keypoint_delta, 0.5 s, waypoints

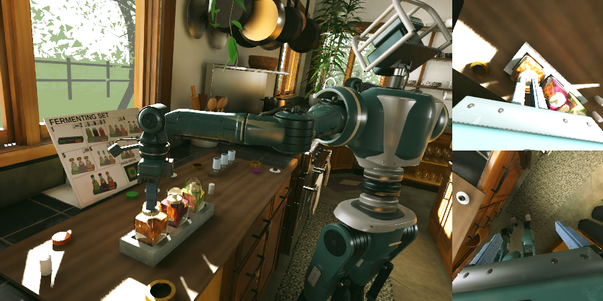R 582 222 1317, 0 100 0, 90 0 43, 110. L -146 335 626, 0 100 -1, -5 1 100, 11. Base. Camera 476, 3 28 96, 99 -11 0

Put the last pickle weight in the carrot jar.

R499500500 L500515500499499494499500505 B500500500
